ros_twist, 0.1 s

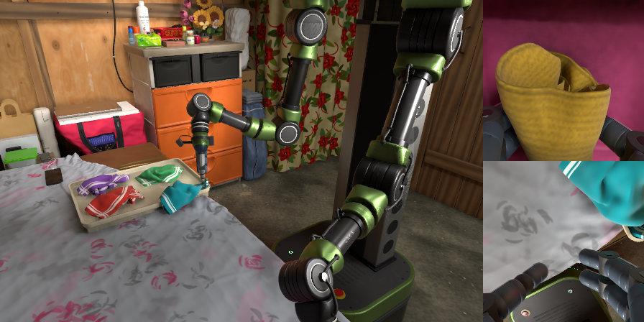R 471 -281 662, 1 0 -100, -42 -91 0, 30, tips 0 -24 146, 12 24 147, -12 23 147. L 608 457 529, 16 3 -99, -13 99 0, 21, tips 0 20 146, 12 -19 147, -12 -18 147. Base. Camera 919 709 1192, -48 -77 -41, -85 53 0

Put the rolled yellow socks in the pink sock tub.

right_twist: {linear: {x: 0.000, y: 0.000, z: 0.000}, angular: {x: 0.00, y: 0.00, z: 0.00}}
right_gripper: {position: 0.030}
right_thumb: {thumb_x: 0.000, thumb_y: 0.000, thumb_z: 0.000}
right_index: {index_x: 0.000, index_y: 0.000, index_z: 0.000}
right_middle: {middle_x: 0.000, middle_y: 0.000, middle_z: 0.000}
left_twist: {linear: {x: -0.004, y: 0.011, z: -0.024}, angular: {x: 0.00, y: 0.00, z: 0.00}}
left_gripper: {position: 0.020}
left_thumb: {thumb_x: 0.000, thumb_y: 0.000, thumb_z: 0.000}
left_index: {index_x: 0.000, index_y: 0.000, index_z: 0.000}
left_middle: {middle_x: 0.000, middle_y: 0.000, middle_z: 0.000}
cmd_vel: {linear: {x: 0.000, y: 0.000}, angular: {z: 0.00}}
